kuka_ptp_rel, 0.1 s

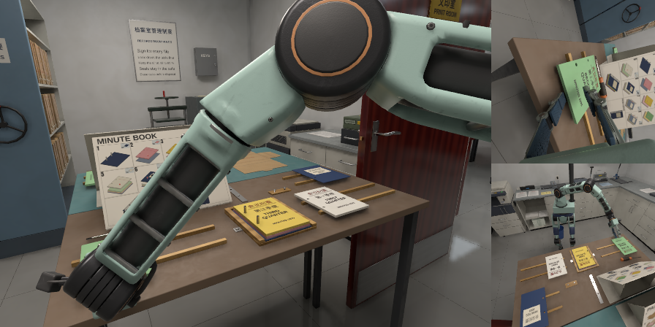R joints -57 68 16 75 74 -49 39, 486 609 36, 80 24 -55, 53 16 83, 49. Torso joints 403. Base. Camera -51 425 411, 95 -17 -27, -19 -98 -3

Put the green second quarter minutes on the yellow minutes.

PTP_REL {A1 0.11, A2 -0.07, A3 0.04, A4 -0.25, A5 0.22, A6 0.11, A7 -0.45}
GRIP(49.4)
